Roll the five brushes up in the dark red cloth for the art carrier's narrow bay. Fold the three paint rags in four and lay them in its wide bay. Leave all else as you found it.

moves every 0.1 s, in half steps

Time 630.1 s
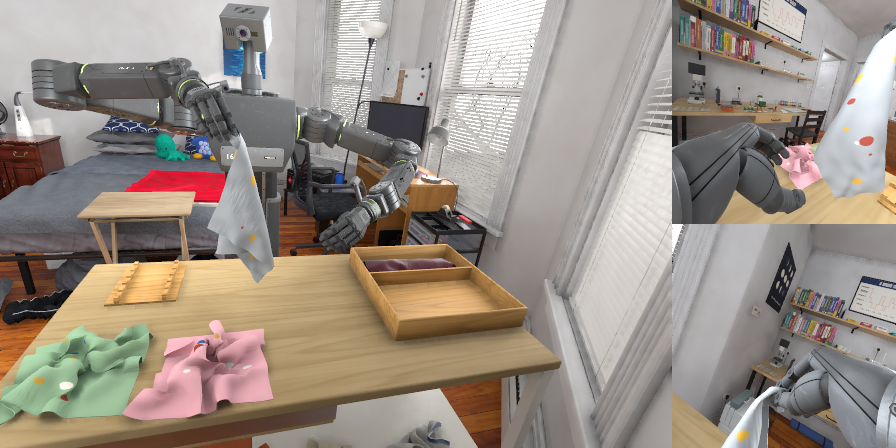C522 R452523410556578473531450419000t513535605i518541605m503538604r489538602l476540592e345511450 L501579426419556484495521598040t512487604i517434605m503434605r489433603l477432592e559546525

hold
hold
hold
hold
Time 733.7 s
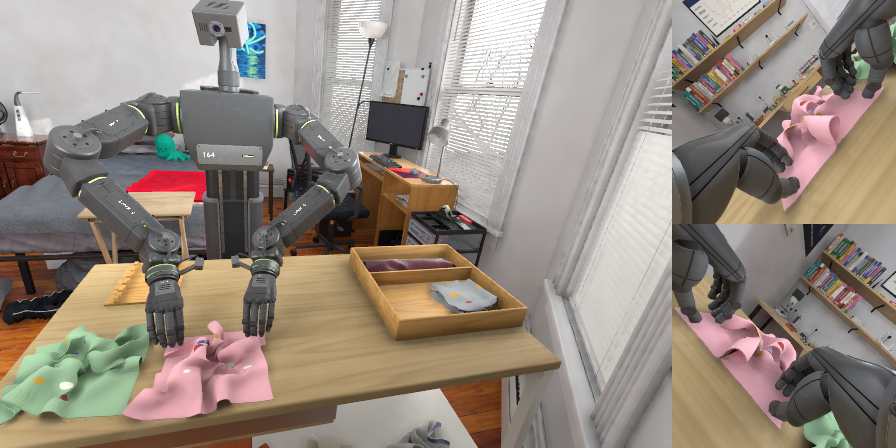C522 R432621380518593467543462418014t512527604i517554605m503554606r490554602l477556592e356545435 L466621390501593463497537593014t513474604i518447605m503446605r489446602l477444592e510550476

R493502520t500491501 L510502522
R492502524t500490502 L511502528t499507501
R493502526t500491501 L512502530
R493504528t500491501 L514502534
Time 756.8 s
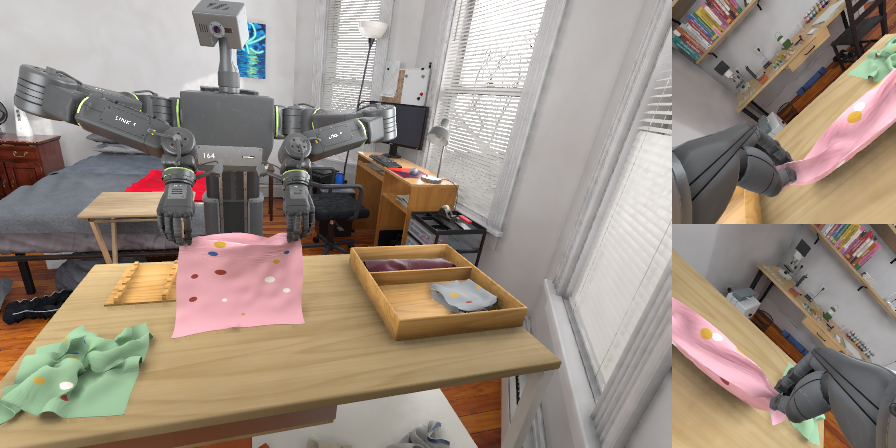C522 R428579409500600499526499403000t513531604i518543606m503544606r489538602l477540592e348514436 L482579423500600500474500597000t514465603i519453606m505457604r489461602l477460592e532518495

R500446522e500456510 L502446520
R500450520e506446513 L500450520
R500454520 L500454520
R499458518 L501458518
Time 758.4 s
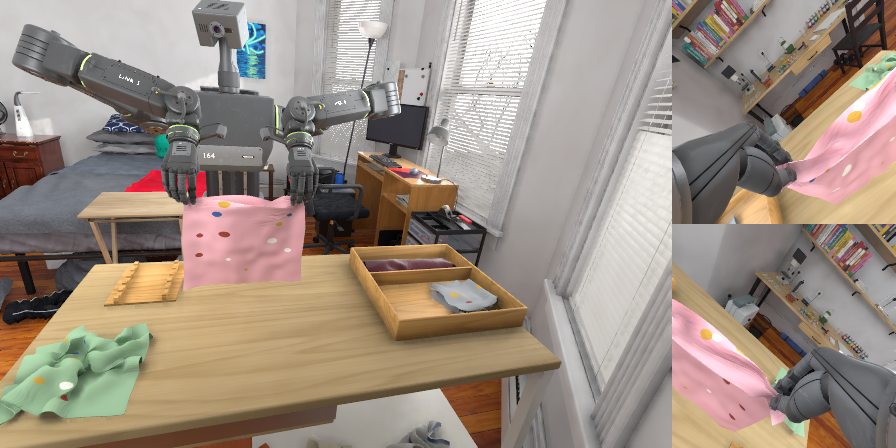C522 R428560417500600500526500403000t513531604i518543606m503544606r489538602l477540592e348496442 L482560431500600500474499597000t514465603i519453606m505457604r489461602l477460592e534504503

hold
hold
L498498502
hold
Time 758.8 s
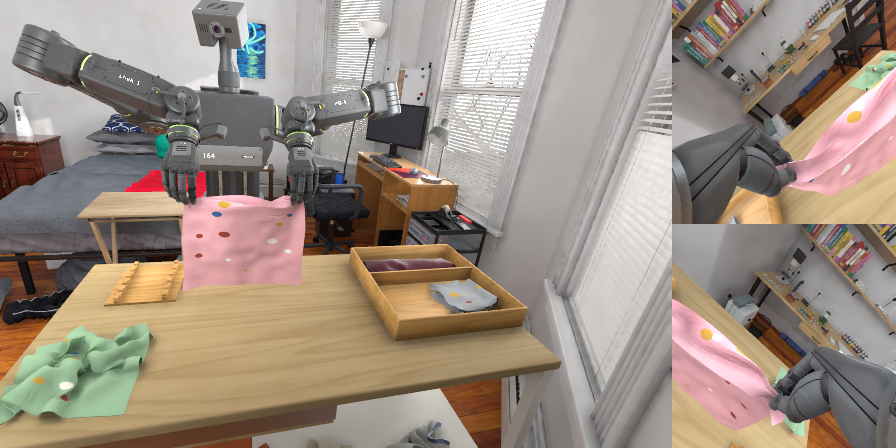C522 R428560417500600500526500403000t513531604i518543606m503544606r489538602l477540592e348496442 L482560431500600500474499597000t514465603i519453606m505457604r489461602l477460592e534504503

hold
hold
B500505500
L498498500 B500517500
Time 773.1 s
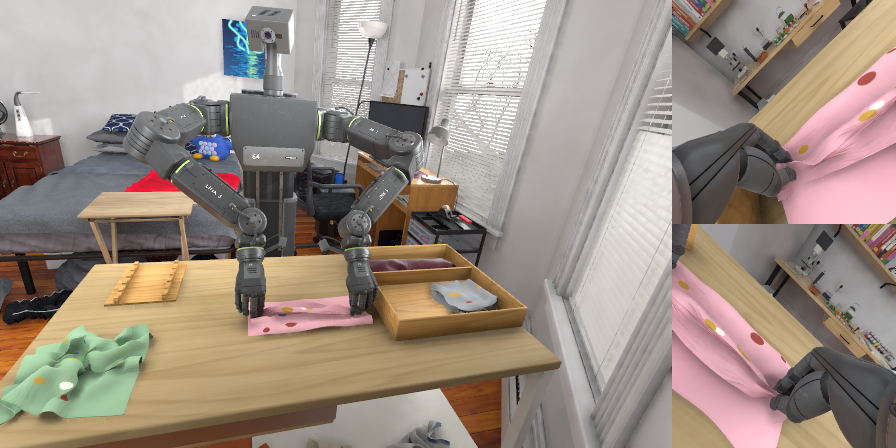C522 R466621406500600500526500403000t513531604i518543606m503544606r489538602l477540592e398534442 L521621415500600500474500597000t514464603i519453606m505456605r489462602l477460592e554537490

R496504511 L496502513
R493504516 L493502520
R491504520 L492502524
R490504522 L491504528
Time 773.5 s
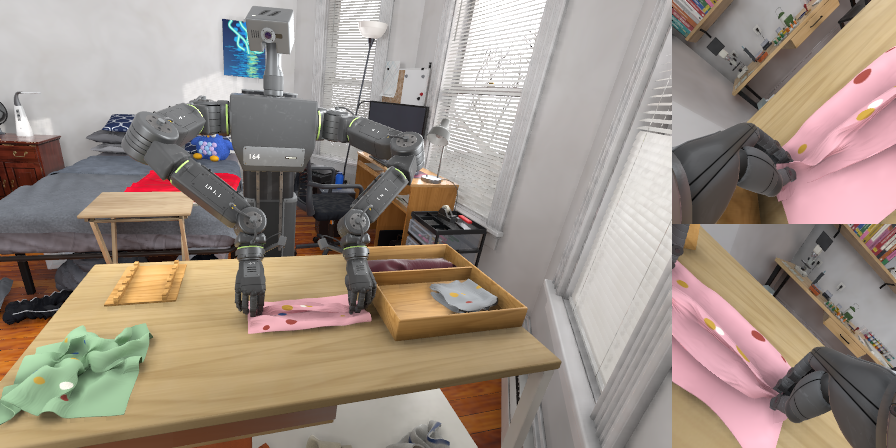C522 R465621408500600500526500403000t513531604i518543606m503544606r489538602l477540592e397534442 L521621417500600500474500597000t514464603i519453606m505456605r489462602l477460592e555537491

R488504525 L489504530
R489504527 L489502530
R489504527 L489502530
R489504527 L489504530
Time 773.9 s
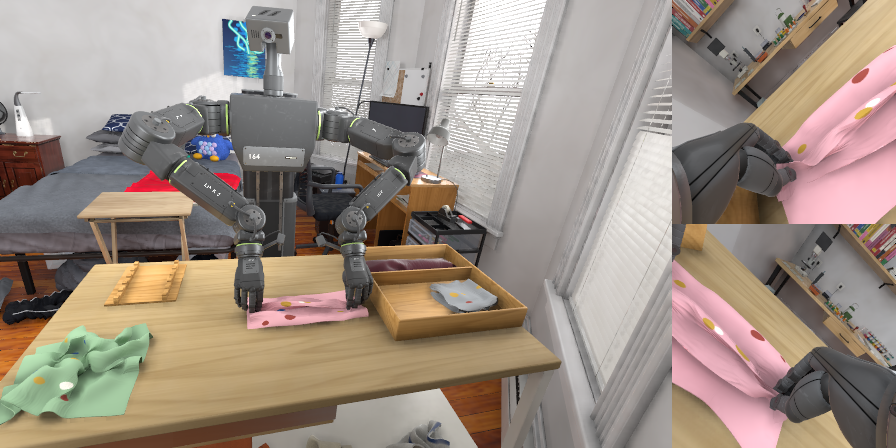C522 R464621411500600500526499403000t513531604i518543606m503544606r489538602l477540592e395535442 L519621422500600500474500597000t514464603i519453606m505456605r489462602l477460592e557538493

R490504524 L491504528
R492506522 L490502524
R493504518 L491502520
R494504513 L495502517
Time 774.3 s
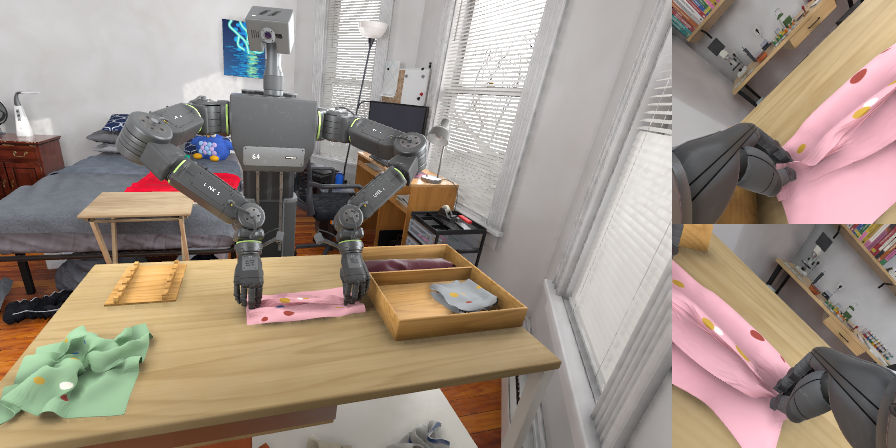C522 R463621414500600499526499403000t513531604i518543606m503544606r489538602l477540592e394535442 L518621426500600500474500597000t514464603i519453606m505456605r489462602l477460592e558538494

R496504509
hold
R497504505 L499504504
hold
hold
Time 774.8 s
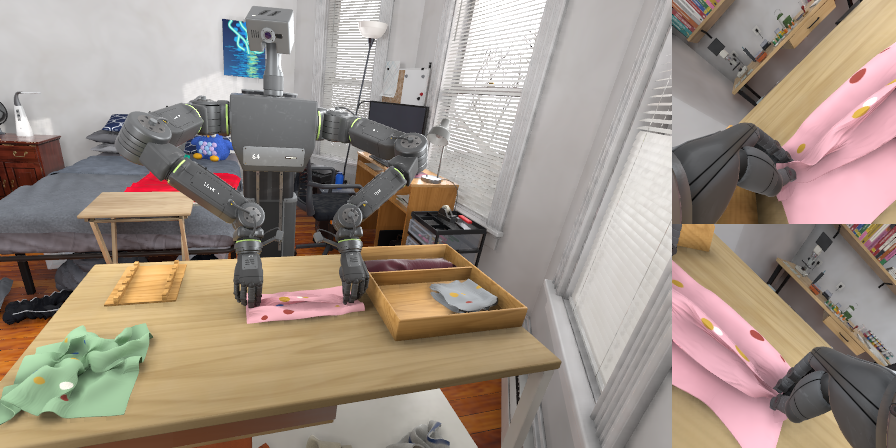C522 R462621415500600500526500403000t513531604i518543606m503544606r489538602l477540592e393535442 L517621427500600500474500597000t514464603i519453606m505456605r489462602l477460592e559538495

hold
R498494500 L500492500
R500482498500500502500 L500482498
R502468491 L501468494
R504456487 L502460489
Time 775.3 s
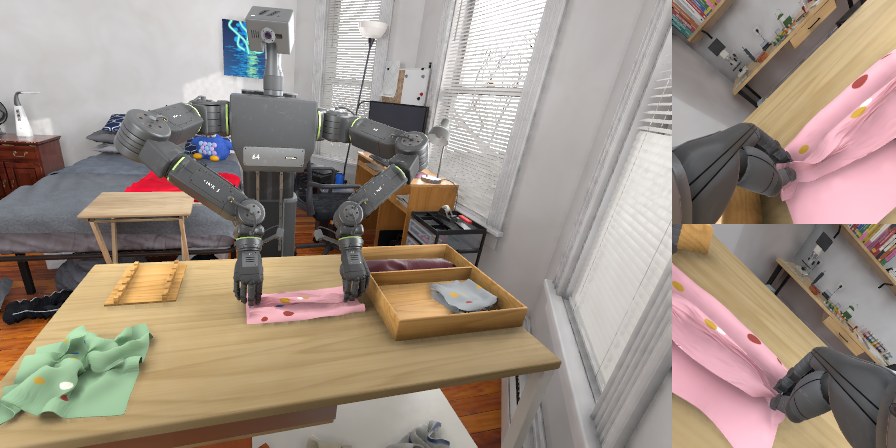C522 R463618414500600500526500403000t513531604i518543606m503544606r489538602l477540592e393534442 L518618426500600500474500597000t514464603i519453606m505456605r489462602l477460592e559537495

R505454481 L503458485498500500500
R507456474498500500500 L505460481
R508462466496500499500e507476497 L507464472496500499500
R511464459494500499500 L510470466494500499500e492486489
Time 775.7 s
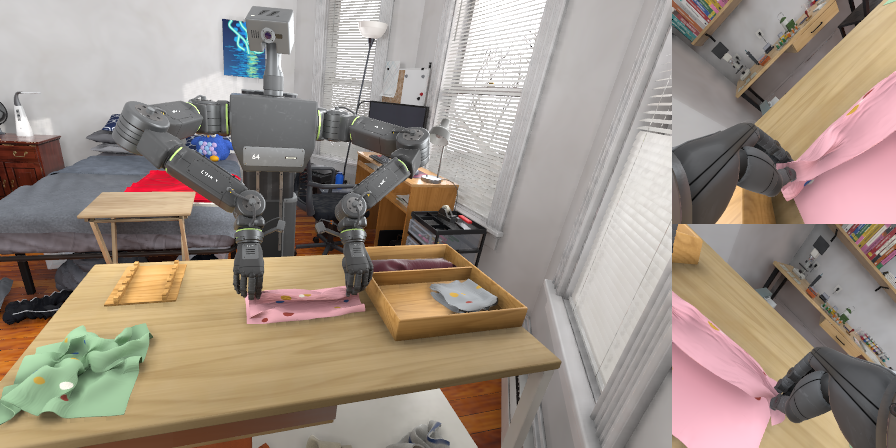C522 R464612410500600499526499403000t513531604i518543606m503544606r489538602l477540592e393529442 L519612422500600499474501597000t514464603i519453606m505456605r489462602l477460592e559534495

R510472455493500497500 L511476461493500497500e487488484
R512476453493500497500 L511482459491500498500
R512490453493500497500 L509490460
R512498453494500499500 L511498459494500499500
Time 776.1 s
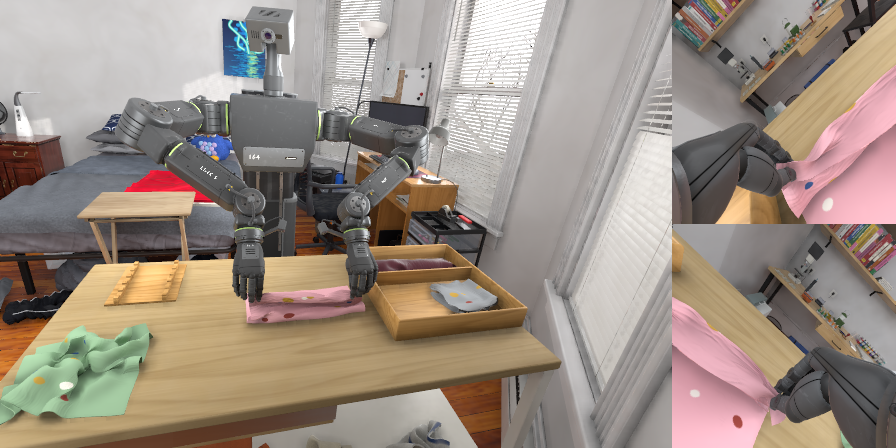C522 R466608402501600495526495403000t513531604i518543606m503544606r489538602l477540592e395527442 L521610415501600495474505597000t514464603i519453606m505456605r489462602l477460592e558532493

R513506451494500499500 L510504457494500499500
R511510451494500499500 L511508459
R511510459 L510508466496500499500
R507508470496500499500 L505506475496500499500
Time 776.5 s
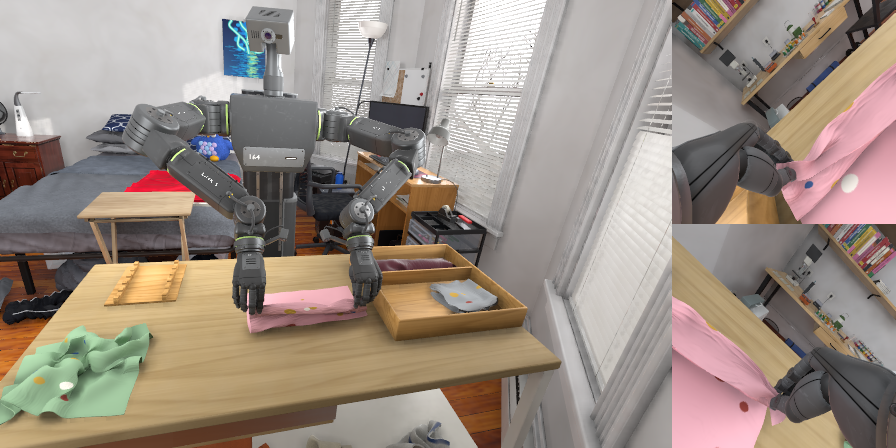C522 R468610394501600493526493404000t513531604i518543606m503544607r489538602l477540592e398530441 L522611408502600493475507596000t514464603i519453606m505456605r489462602l477460592e555534490

R504502487498500498500 L502502489
R498498502 L498498502
R495496517502500500500 L495494517502500500500
R491494528e496490499 L493492526
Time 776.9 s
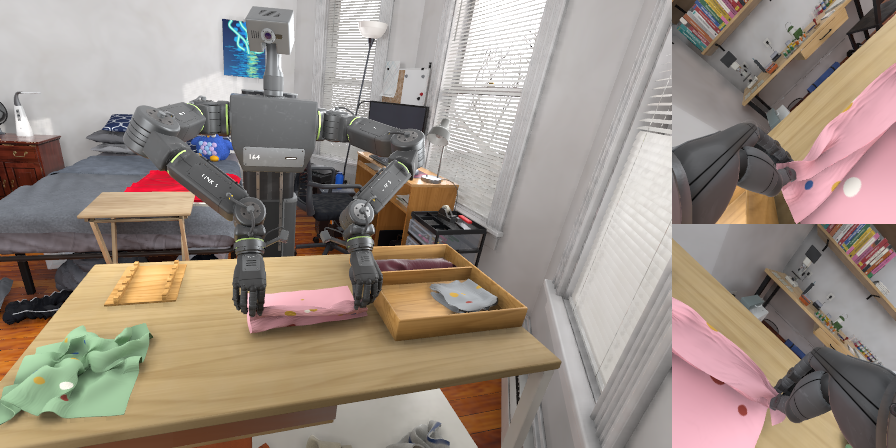C522 R468610394502600493526493404000t513531604i518543606m503544607r489538602l477540592e399531441 L522611408502600492475508596000t514464603i519453606m505456605r489462602l477460592e555535490

R490494532504500501500 L492492532504500501500e507488505
R490496534504500501500 L492494534504500501500
R490500536506500501500 L490498534507500503500
R490502536507500503500 L490502534507498503500
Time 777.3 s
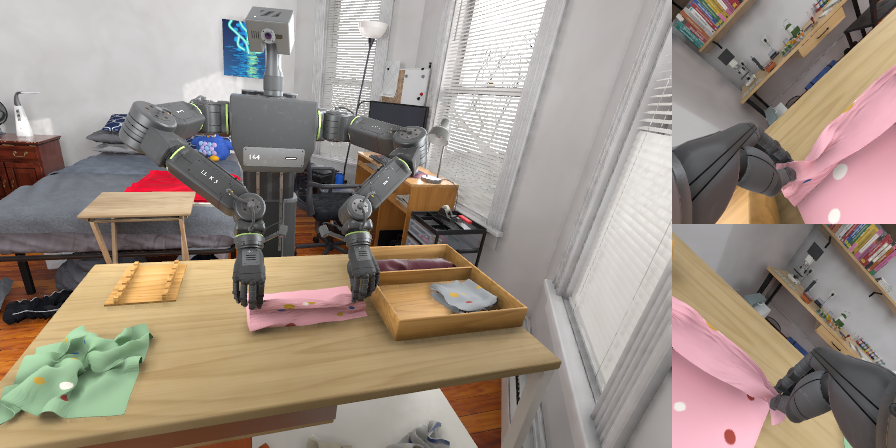C522 R467610399501600495526495403000t513531604i518543606m503544607r489538602l477540592e397529441 L521610414501600495475505597000t514464603i519453606m505456605r489462602l477460592e557533492

R489506537507500503500 L490506534509500502500
R489510537509500502500 L490508536508500501500
R489512537 L490512534506500501500
R490514534506500501500 L490512534504500501500
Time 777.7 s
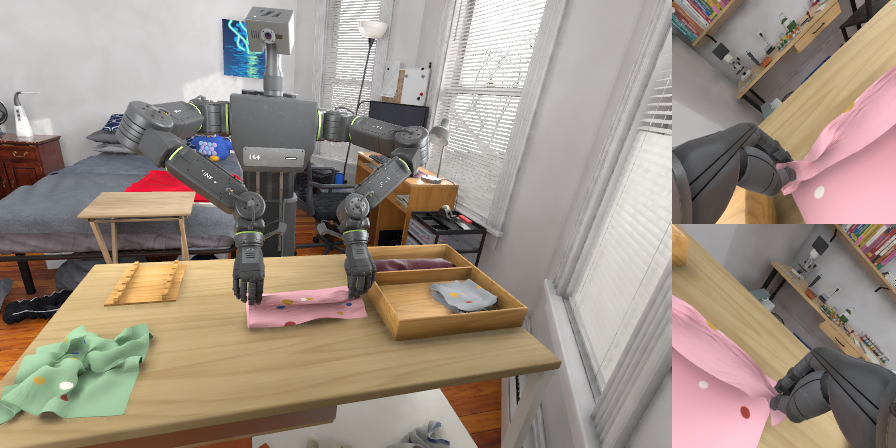C522 R465612405500600499526499403000t513531604i518543606m503544607r489538602l477540592e395529442 L519612419500600499474501597000t514464603i519453606m505456605r489462602l477460592e558533493

R492516532 L491514530
R491518530 L493514528
R493520528 L493516526502500500500
R493520526e498506500 L492516524
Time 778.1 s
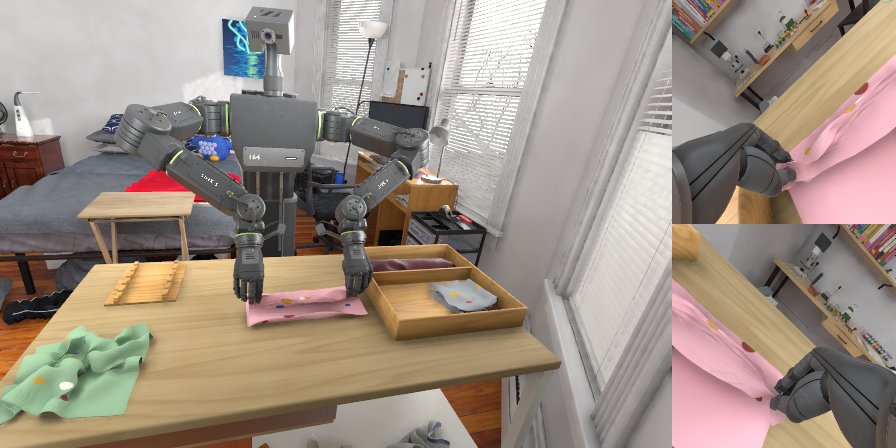C522 R464615410500600500526500403000t513531604i518543606m503544607r489538602l477540592e394531442 L518615424500600500474500597000t514464603i519453606m505456605r489462602l477460592e559535495

R493516520 L494516521e498506498
R495512515 L495512515
R498506509 L498506511
hold
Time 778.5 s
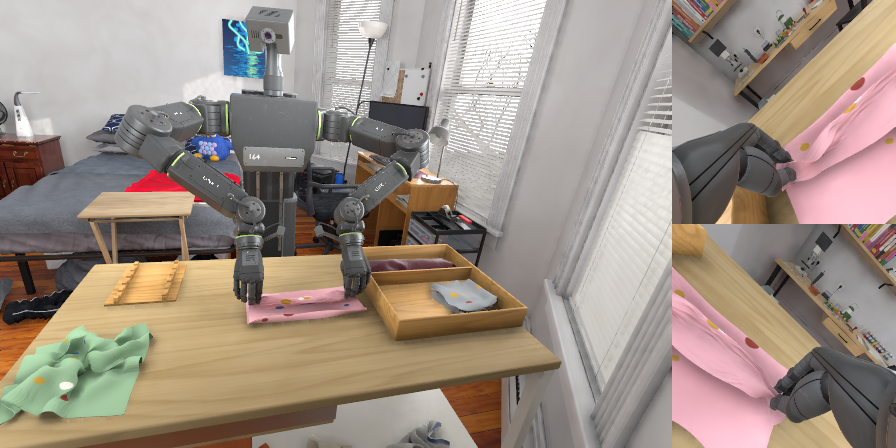C522 R463617412500600500526500403000t513531604i518543606m503544607r489538602l477540592e394531442 L518617426500600500474500597000t514464603i519453606m505456605r489462602l477460592e559535495

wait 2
R499498504t505539476i496475486 L498498502t504466478i497525487r500499500
R497498505t503528486i498487493m501495495r499508501l498507501 L499498504t502479489i498514494m498502498r499491502l497492502
R497498507t500500499i500511501m500512500r499520502l497521502 L497498507t499507501i499492500m499487501r499477502l496479503
R496498509t499478501i500527501m500521500r498529500l500529500 L498498509t498529502i499476499m498472501r500467501l500470500
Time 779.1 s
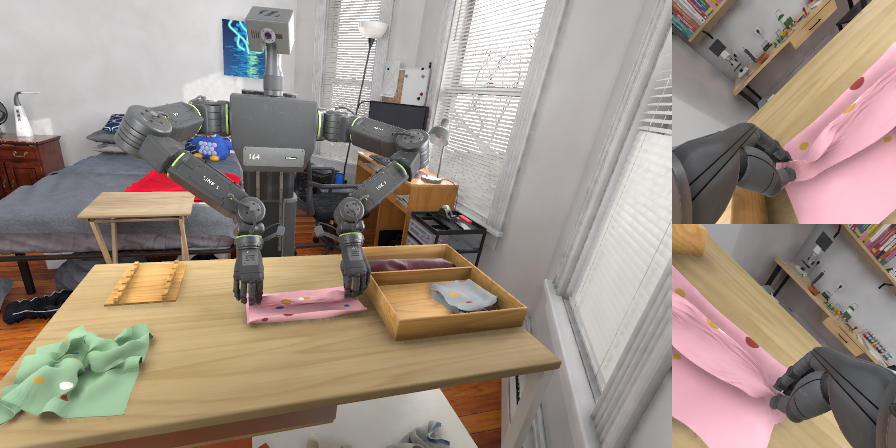C522 R463617412499600500526500403001t514533604i520545606m504548606r488546603l474548593e394531442 L518617426500600500474500597000t514464603i518451606m504453605r488452604l474451594e560535495

R496498513t498473501i498525499m500524499r500524499 L496498511t499534501i499476499m500474500r500474499l502477499
R496496513t499477500i498519498r502513498 L496496513t499526500i499480498m500482499r502486498l502488498
R496496513t500491499i499507498m500508499r502506499l502506499 L496496513t500510499i500492499m500493499r501495498l502493498
R496496513 L496496513i500498500m500498500l501495498
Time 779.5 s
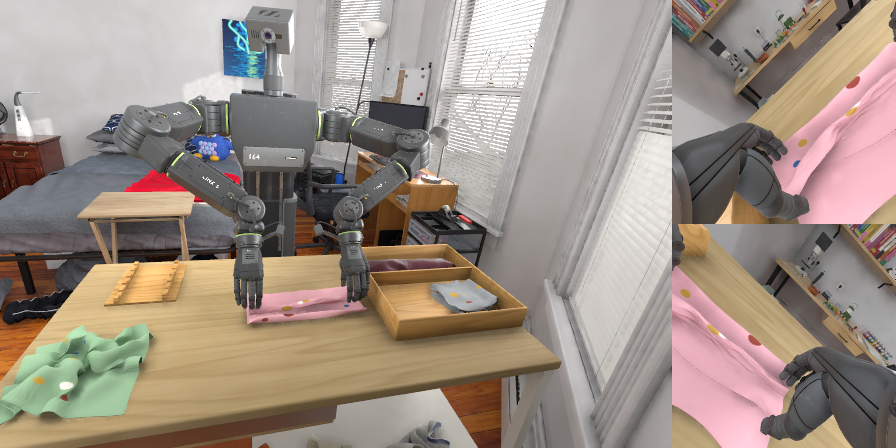C522 R463617414500600500526501403050t512508604i518571605m504571605r489570602l476571592e393531442 L517616428500600500474500597056t513495604i517426605m504426605r489427602l476428593e560535496

R496496513 L496494511
R496494513 L496494513
R496490511 L496490513
R496486511 L496488513
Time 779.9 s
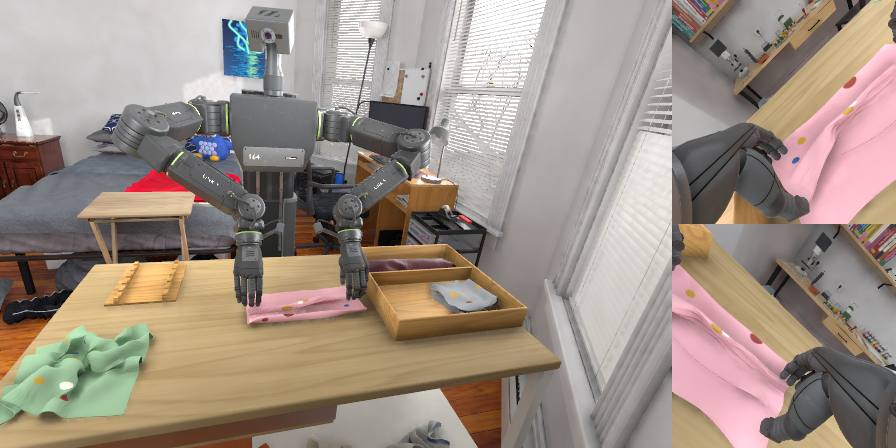C522 R462616416500600500526501403051t513508604i518571605m503571605r489571602l477573592e392531442 L517616430500600500474500597056t513495604i517427605m504426605r489426602l477428592e561535497

R498484511 L496484511
R498482509 L496482509
R497478507500498500500 L497476505
R497472507 L498472502500502500500
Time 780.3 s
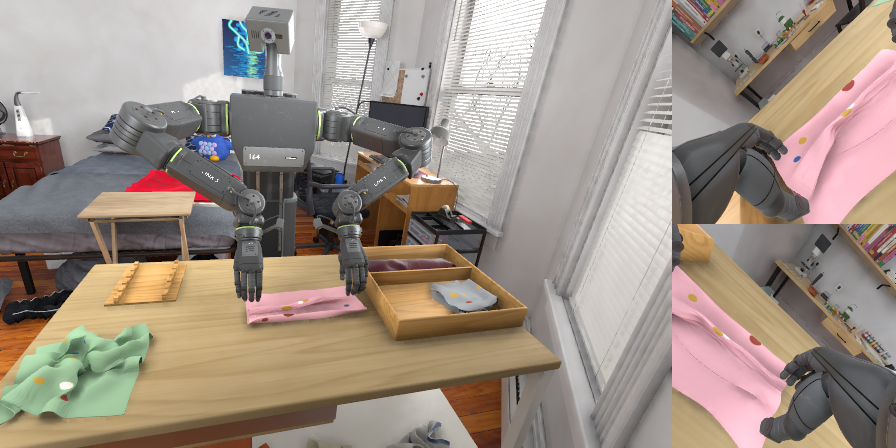C522 R462613417500600500526500403051t513508604i518571605m503571605r489571602l477573592e391529442 L516613431500600500474500597056t513495604i517427605m504426605r489426602l477428592e562534498

R499466504500496500500 L500466500500506500500
R499460504500494500500 L500462500500508500500e507474507
R499458504500492500500 L500458500500508500500e507472507
R499460504500492500500 L500460500500508500500e505474503
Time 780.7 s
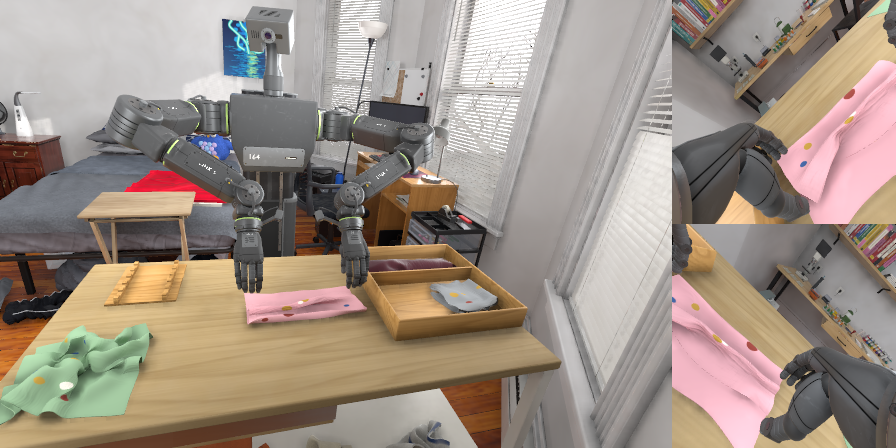C522 R462607418500600500529500404051t513508604i518571605m503571605r489571602l477573592e389526442 L517607431500600500478500597056t513495604i517427605m504426605r489426602l477428592e563530499

R498468502500492500500 L498466500500506500500e503476506
R498476502 L498474500500506500500
R498486502
hold
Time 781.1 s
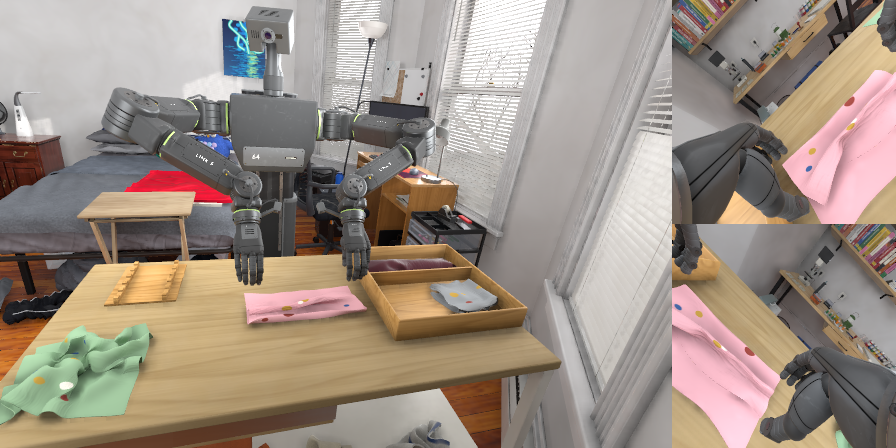C522 R462603418500600500532500405051t513508604i518571605m503571605r489571602l477573592e387523443 L516603430500600500481500598056t513495604i517427605m504426605r489426602l477428592e564527500

hold
hold
R501500496t500504500i500496500m500497500r500497500l500498500 L502500498t500496500i500502500m500503500r500503500l500499499
R506502487t500506500i500497500m500499500r500496500l500496500 L502502491500498500500t500494500i500505500m500505500r500505500l500502499
R510506476t501517498i500491500m500496499 L505508483t500494500m500505500r500505500
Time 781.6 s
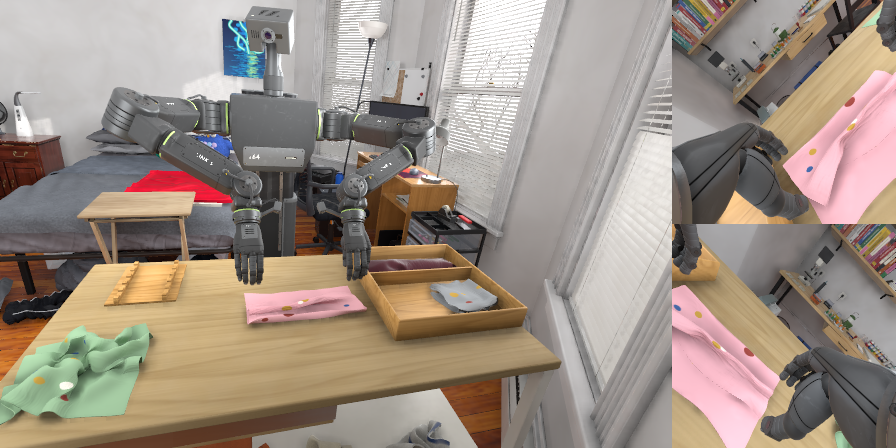C522 R462603417499600500532501405046t513511604i518569605m503569605r489569602l477570592e388523443 L517603430500600500481500598051t513492604i517429605m504429605r489428602l478429593e564527500

R516512466500502500500t500502500i500498500m500499500e524508496 L507512474500496500500t500496500i500505500m500505500r500504500
R519516460t500511499i500493500m500495500e536508495 L510516466t500495500i500502500m500501500l499501500
R522518453500504500500t499493501i500502501m500499501e538514495 L511518461498496500500t501486498i500507499m500503499
R522520453498504500500i500502500e534520496 L511520461t500498500i500502500m500501500l500501500
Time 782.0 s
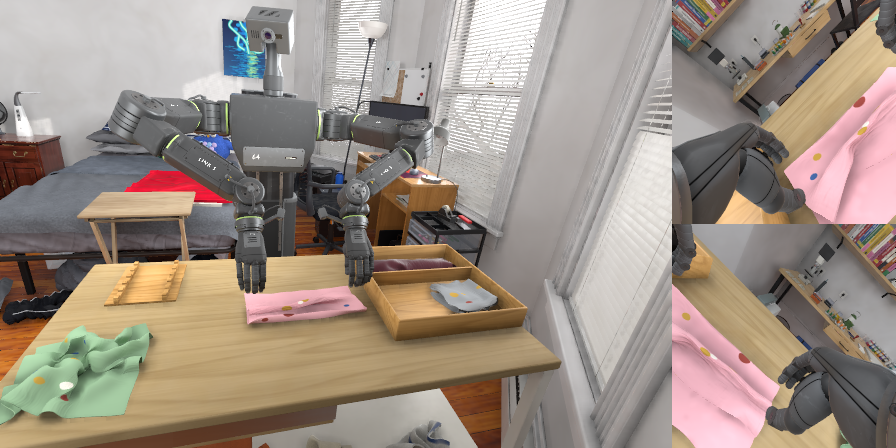C522 R465606411499600501531501405032t513520604i518563605m503566605r489567602l477569592e392524442 L518605425500600500479499598038t513485604i517434605m504433605r489432602l477431592e562529497

R520520456m500501500e532524496 L510518464498496500500t500503500i500499500
R517524462498504498500e536522497 L508522468500496500500t499507501
R516528465500506498500i500501500e536524497 L507524470500496498500
R516532466e535530500 L507526472500494500500e485516486
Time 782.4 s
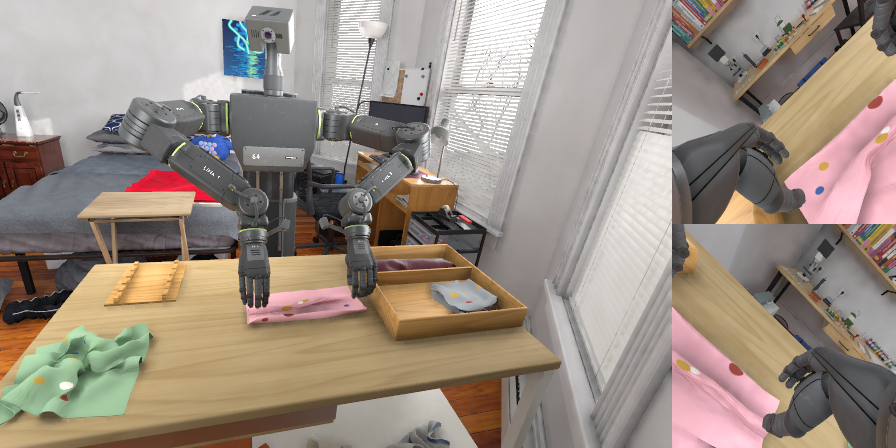C522 R469610403499600500529501404042t512512605i518566605m503567605r489567602l477569592e398527441 L520609419499600500477499597041t513487604i517433605m504433605r489432602l477431592e559531494

R515534469500506500500 L507526474
R512534475 L508528478500496500500
R509532484 L505528485
R503528493 L503526493500498498500
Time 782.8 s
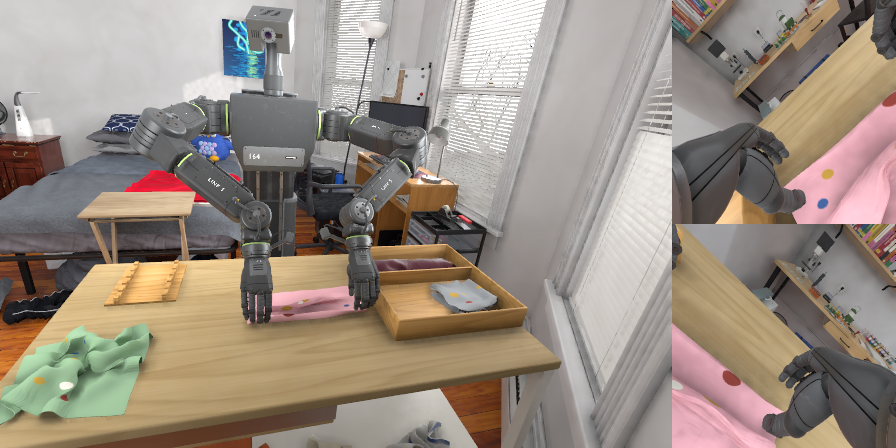C522 R471615399499600501526501403042t512512605i518567605m503567605r489567602l477569592e402532442 L521614415499600501475499597042t513488605i517433605m504433605r489432602l477431592e556534491

R499522504500502500500 L498524500500498500500
R495520515 L495524507
R494516521502500502500 L496524511502500502500
R494512521 L498520511
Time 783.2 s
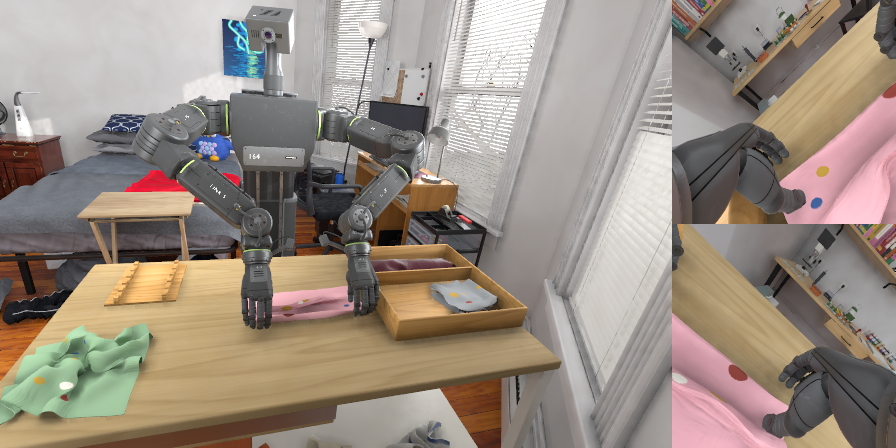C522 R471619400499600501526502403042t512512605i518567605m503567605r489567602l477569592e403535442 L521618415499600501474499597042t513488605i517433605m504433605r489432602l477431592e555537491

R495508519502500502500 L498514509502500500500
R496504513502500500500 L497508507502500500500
hold
R497500505
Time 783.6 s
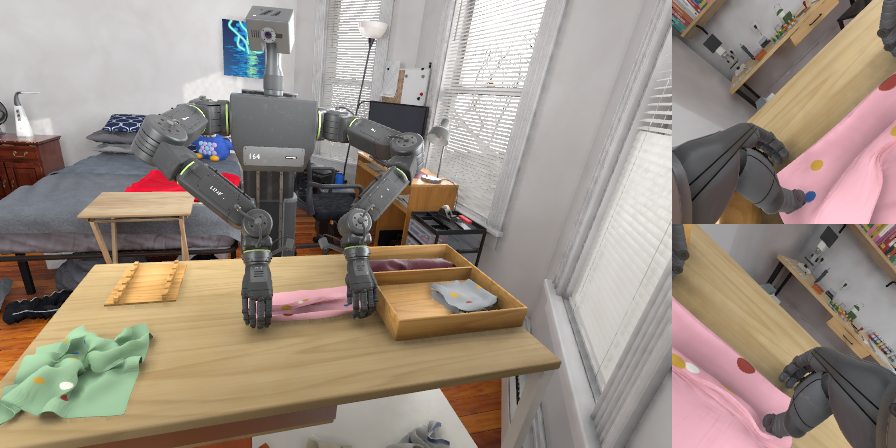C522 R470620402499600503526503403042t512512605i518567605m503567605r489567602l477569592e402536442 L521620416499600502474497597042t513488605i517433605m504433605r489432602l477431592e555538491

hold
hold
hold
R500500502 L500500502
R500504502 L500502502
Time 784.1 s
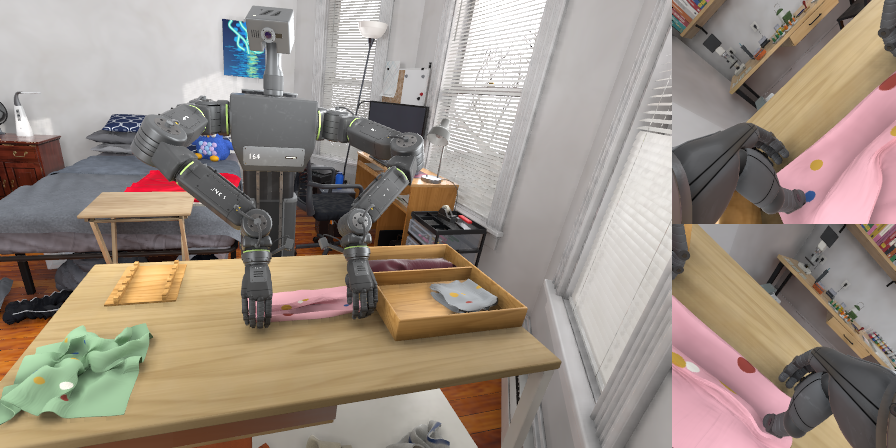C522 R470621402499600503526503403042t512512605i518567605m503567605r489567602l477569592e402536442 L521620416499600502474497597042t513488605i517433605m504433605r489432602l477431592e555538491

R498506502 L500504502
R498508502t501500500 L498504502
R498508502
R498506502
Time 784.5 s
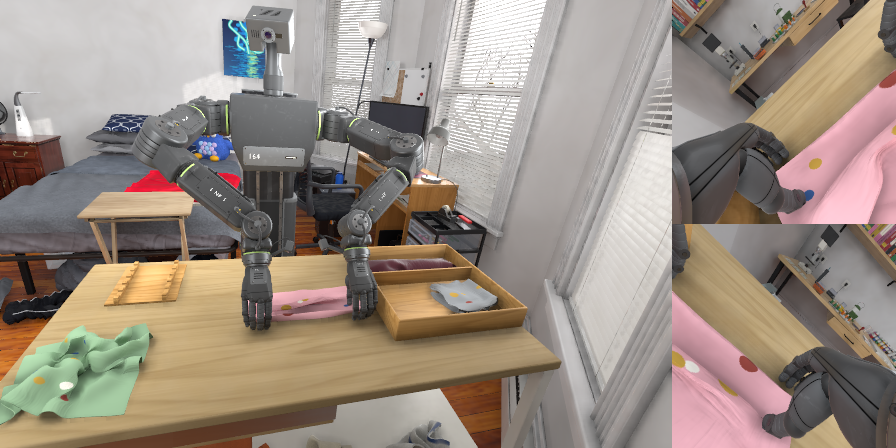C522 R470622402499600503526503403042t512512605i518567605m503567605r489567602l477569592e402536442 L521621416499600502474497597042t513488605i517433605m504433605r489432602l477431592e554538491

R498506502
hold
R498504500 L500502500
hold
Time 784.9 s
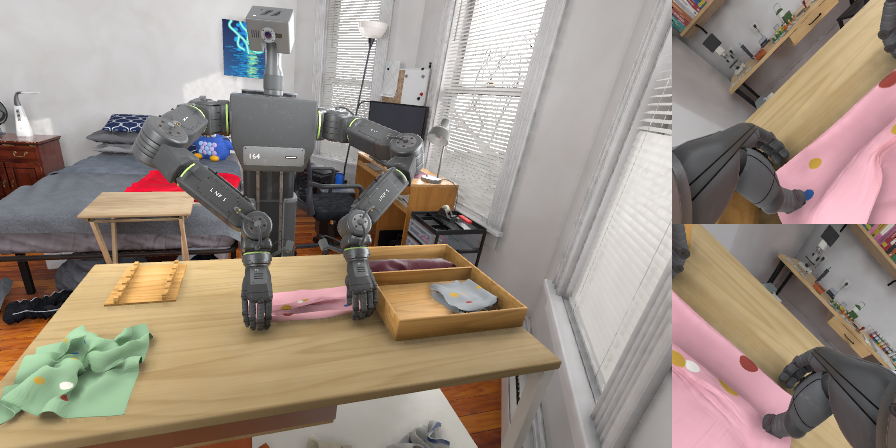C522 R470622402499600503526503403042t512512604i518567605m503567605r489567602l477569592e403537442 L521621416499600502474497597042t513488605i517433605m504433605r489432602l477431592e554538491

L500502500
hold
L498500502
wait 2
Rt500506500i500495500m500495500r500494500l500496500 Lt500494500i500505500m500506500r500505500l500506500
R498502502t500511500i500489500m500489500r500489500l500490500 Lt500488500i500511500m500511500r500511500l500511500
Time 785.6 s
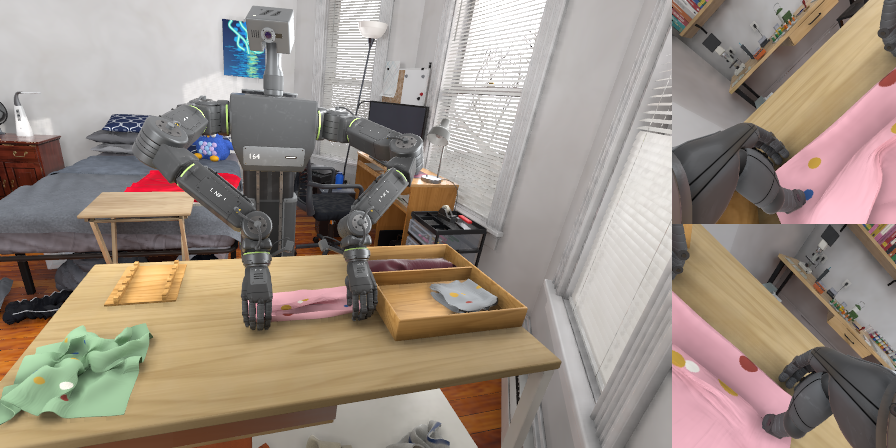C522 R470622402499600503526503403041t512512604i518566605m504566605r489566602l477568592e403537442 L521622416499600502474497597040t512487605i517434605m504435605r489433602l477432592e554539491

Rt500507500i500494500m500494500r500494500l500494500 L498502500t500494500i500507500m500506500r500506500l500506500
Rt501513498i500496499r500496500l500495500 Lt501488498i500505499m500502499r500506500l500505500
Rt503527492i499489497m500495498r500496500l500495500 L500502500t500499500i500502500m500502500r500502500
Rt501501500i500499500m500498500r500497500l500499500 Lt501495499i500503500m500502500r500506500l500506500
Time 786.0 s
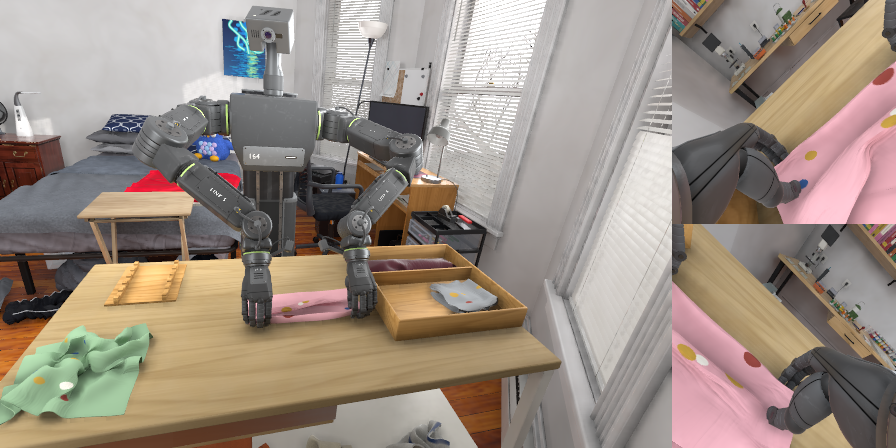C522 R470622403499600503526503403019t513525603i518556604m504558605r489558602l477559592e402537442 L521622416499600503474497597022t513477604i517443605m504442605r489442602l477441592e554539490

Rt500499501i500499501m500497500r500498500l500498500 Lt502481494i500511498m500507499r500505500
Rt500503500i500498500m500498500r500496500l500496500 Lt504467484i500519493m500511496r500505500l500505500
R500502502t502522491i500489497m500494498 L498502502t504470485i499517493m500510496r500504500
Rt503528487i500485495m500492497r500496500l500496500 Lt502486493i499510496m500506498r500504500l500504500
